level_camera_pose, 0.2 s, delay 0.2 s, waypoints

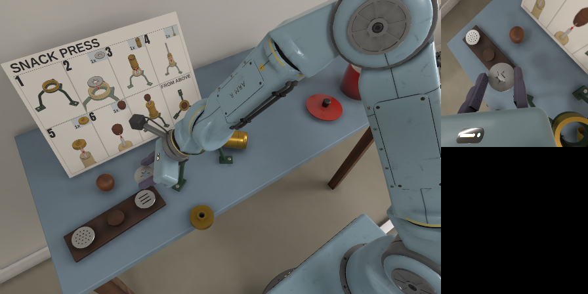R -140 561 353, -72 69 -5, -7 0 100, 47. Camera 678, 4 81 59, 100 -5 0
R465640338428569495493500600047

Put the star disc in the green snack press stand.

R483638354428569504504499600037
